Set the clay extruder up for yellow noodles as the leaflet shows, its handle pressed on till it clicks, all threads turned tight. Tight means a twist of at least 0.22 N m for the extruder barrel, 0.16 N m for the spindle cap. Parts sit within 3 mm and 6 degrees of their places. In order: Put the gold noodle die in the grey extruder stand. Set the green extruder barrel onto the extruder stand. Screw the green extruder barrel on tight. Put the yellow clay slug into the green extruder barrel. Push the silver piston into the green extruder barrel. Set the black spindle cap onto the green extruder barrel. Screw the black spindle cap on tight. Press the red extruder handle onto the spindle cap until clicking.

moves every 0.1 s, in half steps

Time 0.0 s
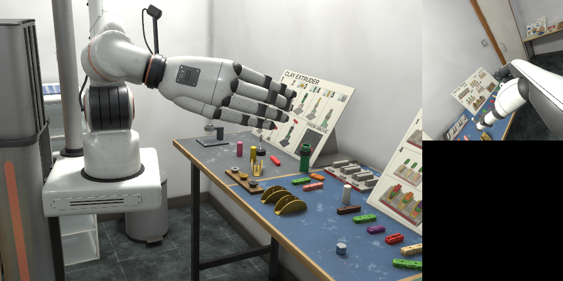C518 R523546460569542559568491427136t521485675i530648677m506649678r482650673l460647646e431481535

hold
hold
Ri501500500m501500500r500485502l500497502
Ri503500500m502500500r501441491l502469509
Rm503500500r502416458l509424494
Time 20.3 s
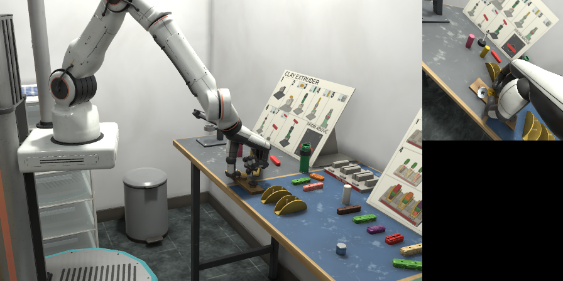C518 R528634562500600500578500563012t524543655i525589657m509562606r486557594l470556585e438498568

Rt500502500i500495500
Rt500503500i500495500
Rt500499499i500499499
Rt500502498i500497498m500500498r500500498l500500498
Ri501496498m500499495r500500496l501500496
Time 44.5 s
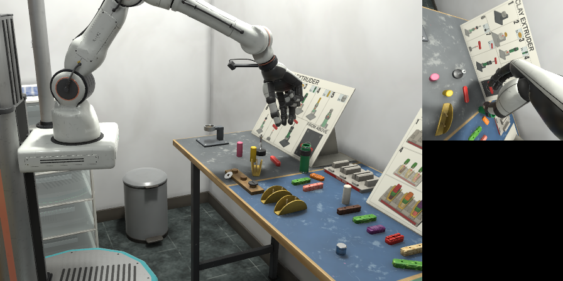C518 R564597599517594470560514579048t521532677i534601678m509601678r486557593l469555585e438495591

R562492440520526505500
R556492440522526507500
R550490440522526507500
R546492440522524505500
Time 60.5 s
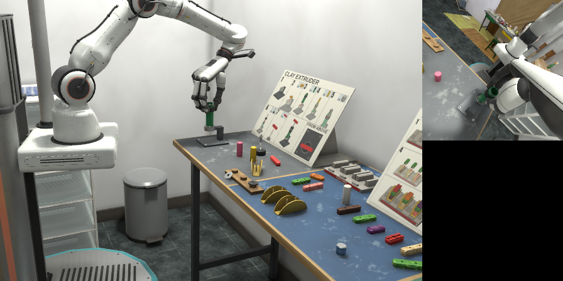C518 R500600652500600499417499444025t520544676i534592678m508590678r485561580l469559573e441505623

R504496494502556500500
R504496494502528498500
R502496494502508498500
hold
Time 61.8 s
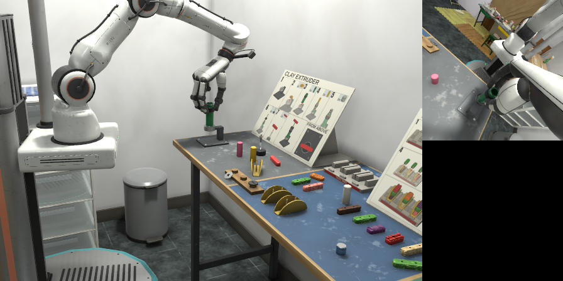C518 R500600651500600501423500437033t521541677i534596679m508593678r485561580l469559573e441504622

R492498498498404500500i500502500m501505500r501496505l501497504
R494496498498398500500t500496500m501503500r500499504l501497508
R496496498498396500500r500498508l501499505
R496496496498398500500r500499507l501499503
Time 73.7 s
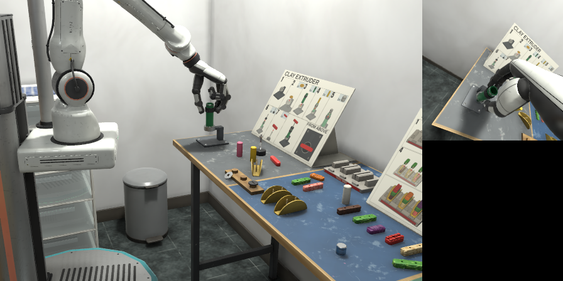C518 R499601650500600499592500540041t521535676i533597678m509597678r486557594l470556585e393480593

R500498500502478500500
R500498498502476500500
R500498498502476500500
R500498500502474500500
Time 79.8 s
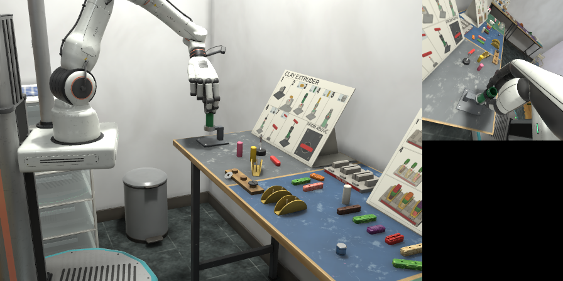C518 R498601651501600500517500402025t520542676i534590678m509586677r486561580l469559572e419491619

R504496500500604502500
R504496498500602502500
R504498498502602500500
R504498496502602500500
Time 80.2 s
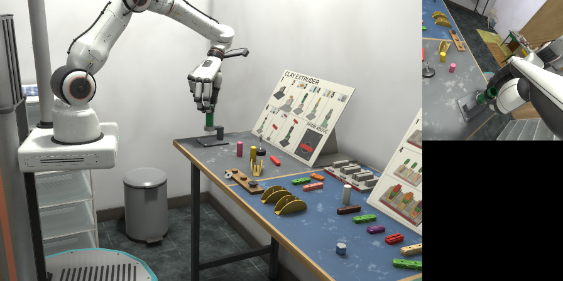C518 R499601652501600499442500418025t519543676i535591678m509587677r486561579l469559572e435501625

R504496496504598502500
R504496496504578502500
R502496494504552500500
R502496494504524500500t507524492i497487496
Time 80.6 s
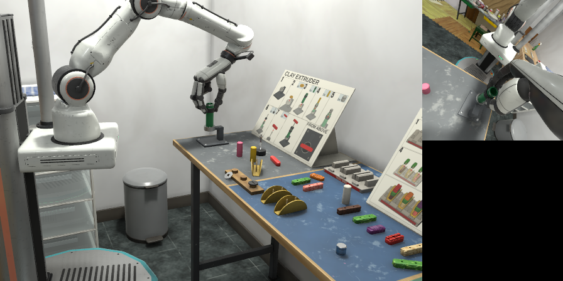C518 R499601652500600499406499465025t519543676i535591678m509587677r486561579l469559572e443505621

hold
R500496496502500500500
hold
hold
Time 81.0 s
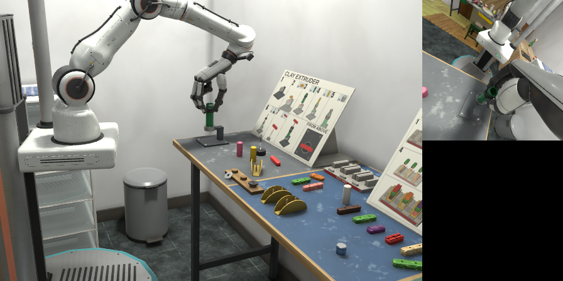C518 R499601652500600499405499468025t520543676i534591678m509587677r486561579l469559572e443506620

Rt505516496i498491498m500495499
R500496494502498500500t501504499i500498499m500499499
R500496494502494500500t500499500i500501500m500501500
R500496494502486500500t500499500i500501500m500502500
R500496496502462500500t500499500i500502500m500502500
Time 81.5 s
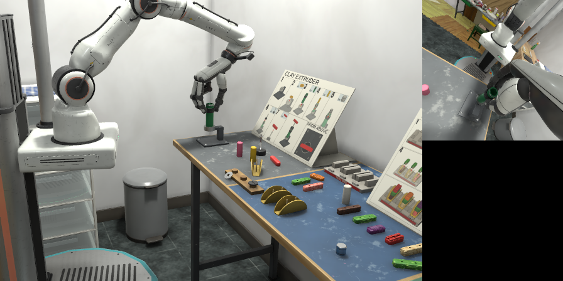C518 R499601652499600499408499460030t519540676i534593678m509590677r486561579l469559572e443505621

R498498498502436500500t501499500i500503500m500502500
R496498498502418500500t501495500i500505500m500506500r500499502l500499502
R496498498500404500500t502495500i500503500m500507500r500496505l501496504
R496498496500398500500m500505500r500497508l501497507
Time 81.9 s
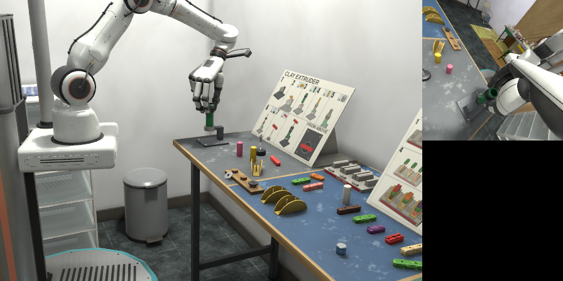C518 R499601651500600500443500418039t520536676i534597678m509595677r486559582l469558574e435501624

R496498496500396500500t501499500r500499505l501499504
R498498496500398498500r500500503l501500503
R498498498500398498500r500500503l501500502
R498496496500398500500l500500502
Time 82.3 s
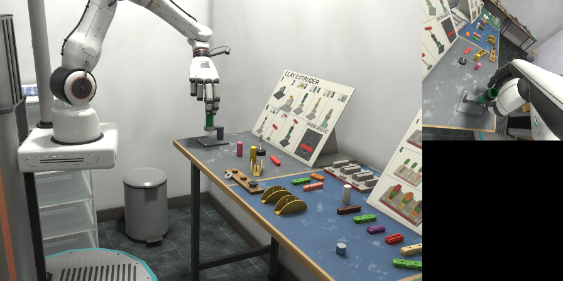C518 R499601651500600500528500404040t521535676i534597678m509597677r486557589l470556580e420491619

R498496496500396500500r500500503l500500502
R496498496500398500500r500500503l500500502
R496498496500400498500r500500503l501500502
R498498496502402498500r500500503l501500503
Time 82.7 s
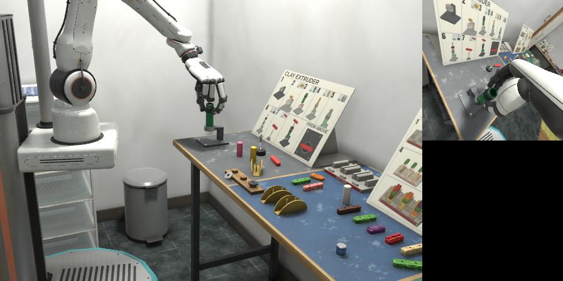C518 R499601650499600499582500443040t521535676i534597678m509597677r486557592l469556582e405483605

R498498496502406500500
R498498496504422500500
R498498498504436500500
R498498498504444500500
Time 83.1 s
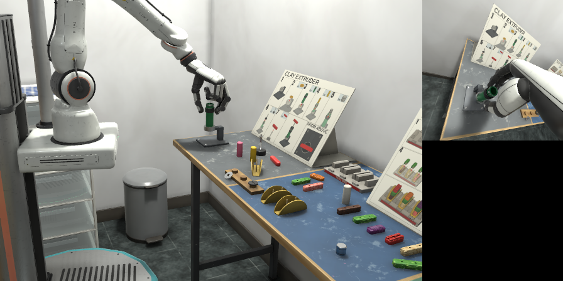C518 R499601650499600499600501507040t521535676i534597678m509597677r486557594l470556584e395480595

R500498498504456498500
R502496498504464498500
R502496498502470500500
R502498498502474500500
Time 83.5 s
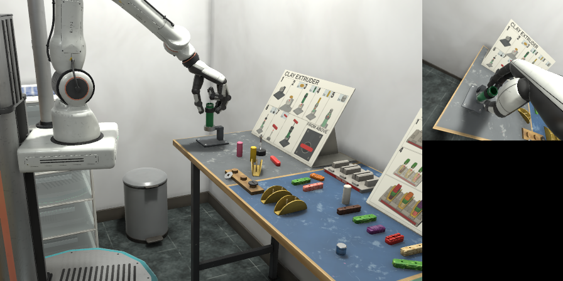C518 R499601650500600499594501534040t521535676i534597678m509597677r486557594l470556584e394480593

R500498498504476500500
R500498498502478500500
R500498498502478500500
R502498498502476500500
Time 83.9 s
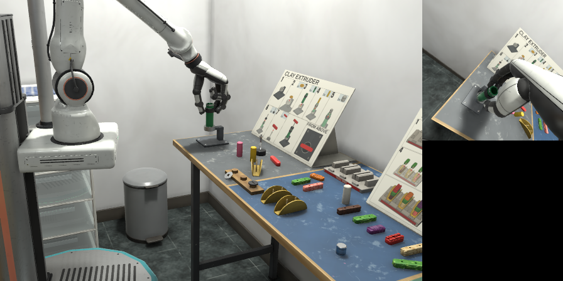C518 R499601650500600499587501550040t521535676i534597678m509597677r486557594l470556584e394480593

R502498500502476500500
R500498500502474500500
R500498500502470500500
R500498498502466500500
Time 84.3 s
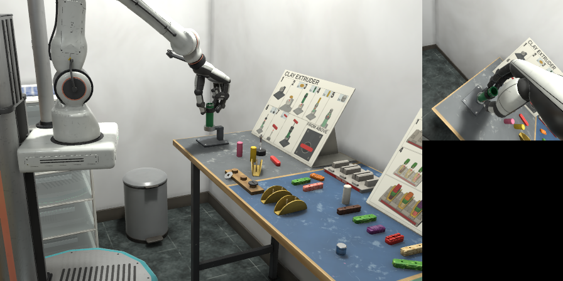C518 R500601650500600499574500568040t521535676i534597678m509597677r486557594l470556584e397481593

R502498498502460500500
R502496500502452500500
R502498500502442502500
R502500498502432502500
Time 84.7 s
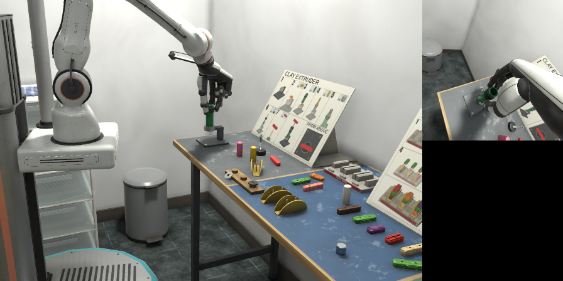C518 R500600650501600500541500591040t521535676i534597678m509597677r486557594l470556584e404482595

R502500498502418502500
R500500500500408502500
R500500498500402504500
R500500498500400506500
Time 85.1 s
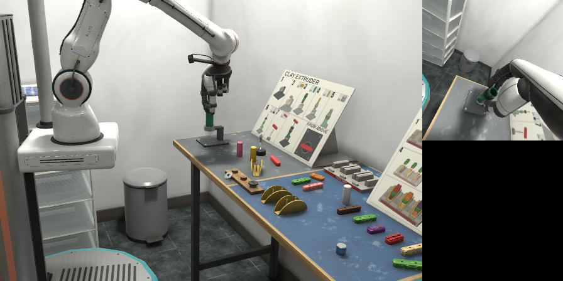C518 R500600651502600501470500596040t521535676i534597678m509597677r486557594l470556584e422487598

R500502498498410504500
R500502500498432504500
R498500498498458504500
R498500496496482504500
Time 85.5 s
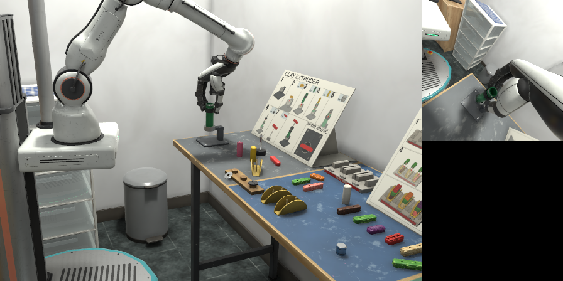C518 R500601651501600501432500573040t521535676i534597678m509597677r486557594l470556584e435494603

hold
hold
R498500498
hold
R498500498
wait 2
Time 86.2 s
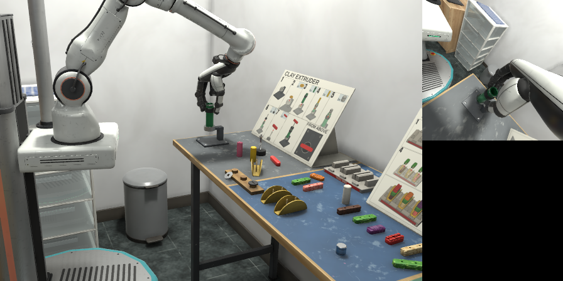C518 R500601651500600500432500573040t521535676i534597678m509597677r486557594l470556584e436495604

hold
Rt500505500i500495500m500496500
R498498498502502500500
Ri500494500m500496500
R498498498500504500500t500504500i499498500m500496500
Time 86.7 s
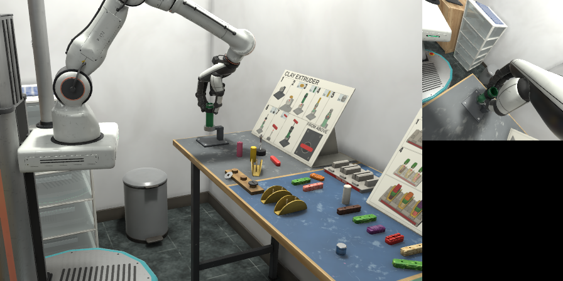C518 R500601651500600500432499574031t521540676i534592678m509593677r486557594l470556584e436495604

Ri499499499m500496500
R498498498500508500500t500499500m500496500
R498498498500524498500t501500500i500498500m500501500
R498498496500544498500t501511497i499493499m500496498r500500498l500500499
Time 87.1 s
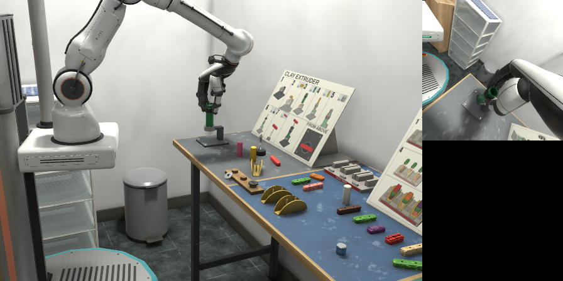C518 R500601651500600500443500582030t521540677i534593678m509591678r486557594l470556584e434494603

R498498496500570498500t502523493i498487497m500491496r500500496l500500496
R498498496500592498500t503530490i498483495m499486494r500500496l501500496
R498498496502602498500r500500496l501501496
R496498496502600496500r500500496l501501496
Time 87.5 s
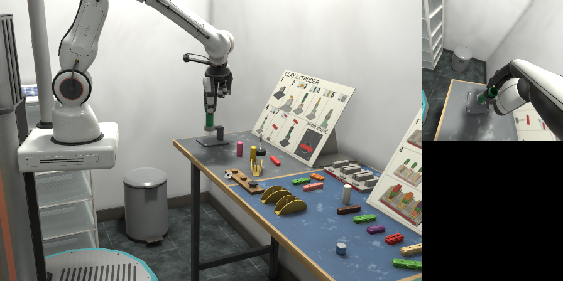C518 R500601651498600500509500600025t521543676i535591678m508589677r486557589l470556580e419486597

R496498496500590496500m500488496r500500496
R496498496498578496500r500501496l500501497
R496498496498566496500r500501496l500501497
R496498496498554496500
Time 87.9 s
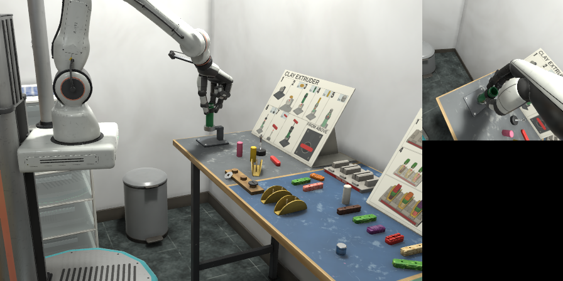C518 R500601650499600500562501579025t521543676i535591678m509589677r486558584l470558575e403481594

R496498496498546496500r499501496l500501497
R496498496498538498500
R498500496498532498500
R498500496498528498500m500487495r500502498l500501499
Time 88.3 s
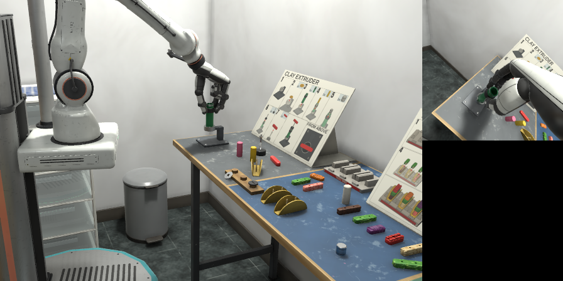C518 R500601650500600501582500558025t522544676i535591678m509589677r486559581l469559573e396480593

R498500496498524498500
R498500496498524500500
R498498496498524500500
R498500496498522500500
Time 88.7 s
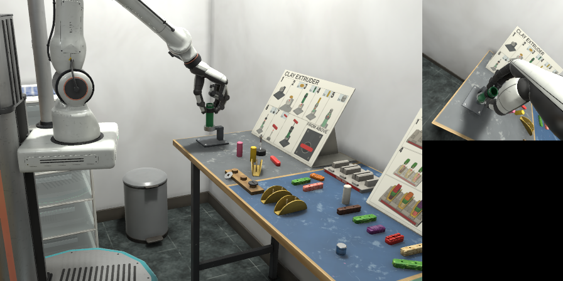C518 R499601650500600501591500542025t522543676i535591678m509589677r486560579l469560572e394480593

R498500496498524500500
R498498496498526500500
R498500496498528500500
R498500496498532500500
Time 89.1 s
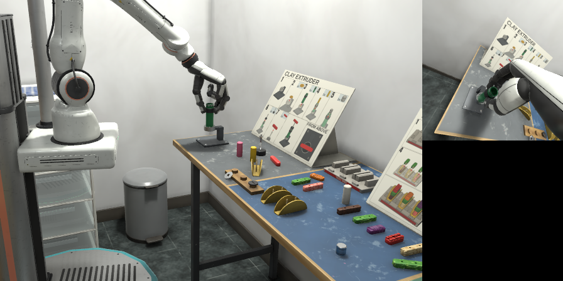C518 R499601651500600501597500523025t522543676i535591678m509589677r486560579l469560572e394480593

R498498496498538500500
R498498496498550500500
R498498496498560500500
R498498496498570500500
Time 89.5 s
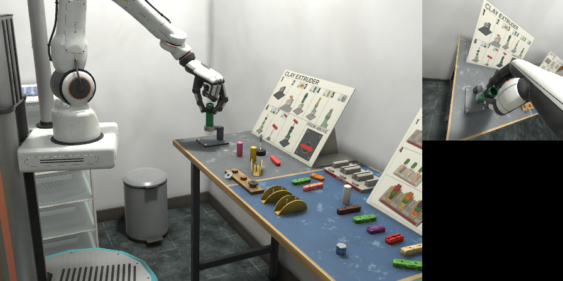C518 R499601651500600501598500482025t523543676i535591678m509588677r486560579l469560572e396481596

R498498496498582500500
R500496498498592500500
R500496498498598502500
R500496498498602502500
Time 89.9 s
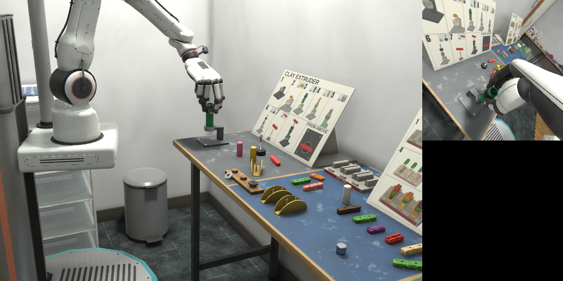C518 R498601651501600501562500422025t523542676i535590678m509588677r486560579l469560572e407484608

R500496500498604502500
R500496500500604502500
R500496500500604502500
R500496500500602502500
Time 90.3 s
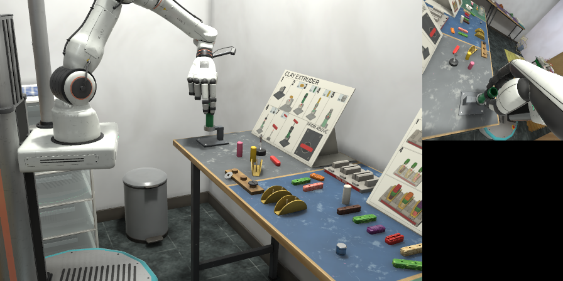C518 R499601652502600499488500401025t521542676i535589678m509588677r486560579l469560572e424494622

R502496500502602502500
R502496498502604502500
R502496498502602502500
R500496500504596502500t507530490r499501500
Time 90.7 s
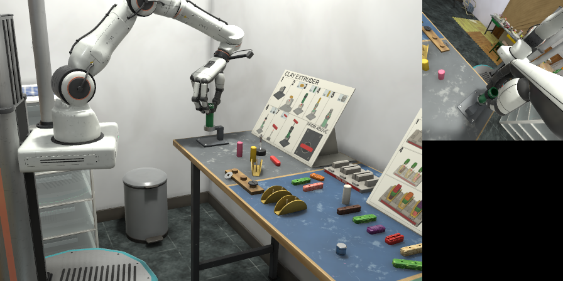C518 R499602652501600498421499438025t516543675i535589678m509590678r486560579l469560572e438503624

R500496500504578502500
R500496500504554500500t513529491i496486495m499486494
R500496500504528500500
Rt517528491i496485495
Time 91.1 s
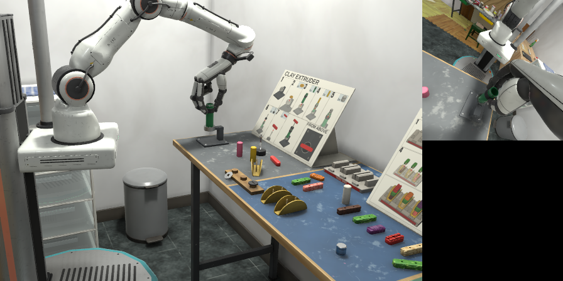C518 R499602652500600498406499467024t513544675i534589678m509589677r485561580l469560572e443506621

hold
hold
Rt518529491
hold
Rt519529491
